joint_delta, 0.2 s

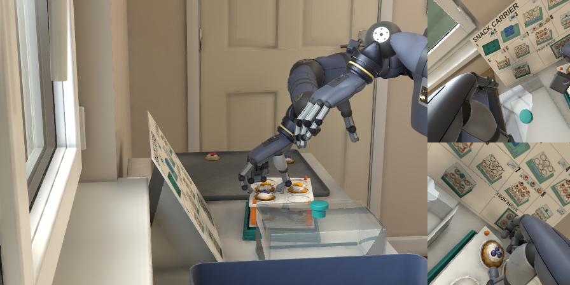R joints 83 -4 -91 70 47 -81 84, 601 121 877, 0 0 -100, 100 -8 0, 35, tips 15 12 110, 16 81 112, 6 44 72, -10 41 63, -21 39 58. L joints 94 69 -73 111 74 -81 42, 535 321 1052, 0 0 -100, -100 0 0, 96, tips 15 12 123, 21 -106 124, 4 -106 125, -13 -107 122, -28 -104 102. Torso joints 629. Base. Camera 1061 1617 1411, -21 -94 -26, -98 22 0

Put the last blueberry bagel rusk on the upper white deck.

R544527511552537448531501t500499500i500500500m500500501r499500501l500500501 L505497502498503494499500 T496 B500500500
